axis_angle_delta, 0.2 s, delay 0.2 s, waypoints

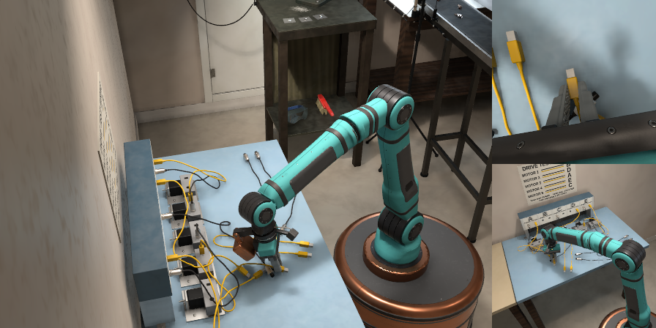R 662 258 25, -23 11 -97, 44 90 0, 14. Base. Camera 1071 1380 1283, -22 -77 -59, -95 31 -4

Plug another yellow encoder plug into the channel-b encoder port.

position: 0.8 -0.3 4.4; rotation: 0.21 -0.61 0.76 10.6; gripper: 0.0
base: 0.1 0.1 0.0
